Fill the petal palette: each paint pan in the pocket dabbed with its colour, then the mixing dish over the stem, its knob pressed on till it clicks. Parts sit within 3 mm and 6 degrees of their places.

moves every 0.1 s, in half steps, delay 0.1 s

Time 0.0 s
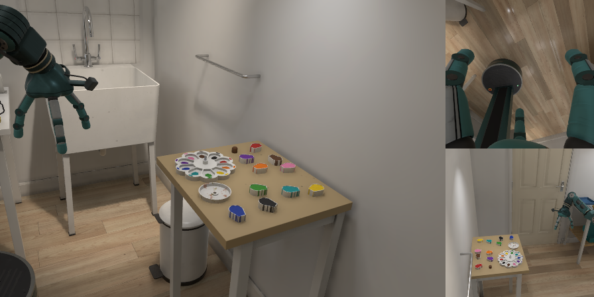C523 R413577437502600499453500412148t500416653i573542653m427542653e350541455

hold
R497502505499504494500t500506500i495497500m505497500
R494504509496508487500t500512500i490494500m510494500
R485510519492516475500i490494500m510494500
R477516532490526465500t500509500i491495500m509495500
R468524546495538460500t500506500i491495500m509495500
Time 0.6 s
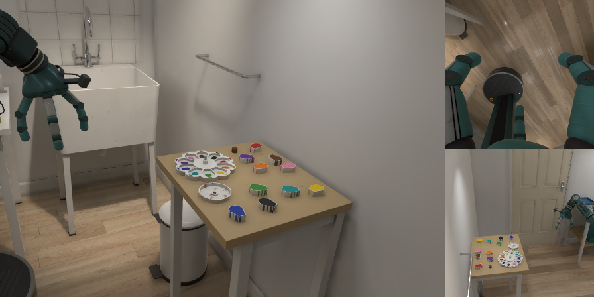C523 R411579439515599494445503416129t500427653i563536653m437536653e344549458

R462528560501550461500t500505500i491495500m509495500
R455532569511556470500t500505500i491495500m509495500
R456534573522558484500t500507500i491495500m509495500
R459534568527558493500t500508500i490495500m509495500
R461532564526556497500t500508500i490494500m510494500
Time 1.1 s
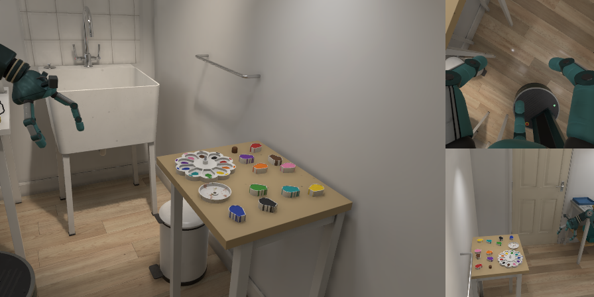C523 R402586454535593489418524447106t500435653i551530653m449530653e317571478

R467526555522546498500t500508500i490494500m510494500
R475520543515534495500t500508500i491495500m509495500
R484512525509520494500t500508500i496497500m504497500
Rt500508500i497498500m504498500
R500502500t500506500m501499500
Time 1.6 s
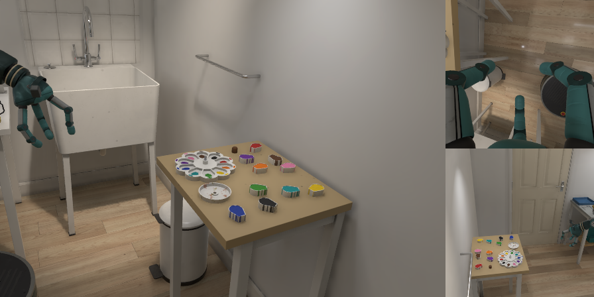C523 R394592467535593492407534486077t500449653i538522653m462522653e302575488

Rt500511498i483490496m517490496
Rt500502500i499499500m501499500
Rt500506499i495497499m505497499
Rt500500501i507504501m493504501 B501500499
Rt500501500 B505500493
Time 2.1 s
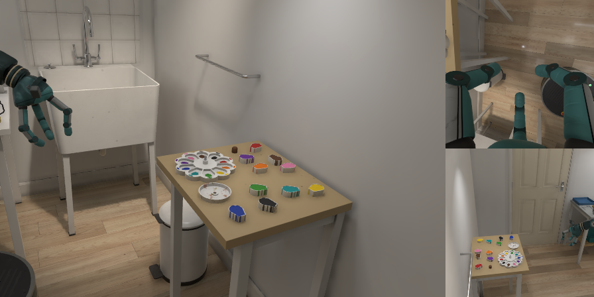C523 R394592467535593492407534486060t500458652i532518652m468518652e302575488

B513500481
B523499467
B532499455
R506504499 B539498446
B545497437
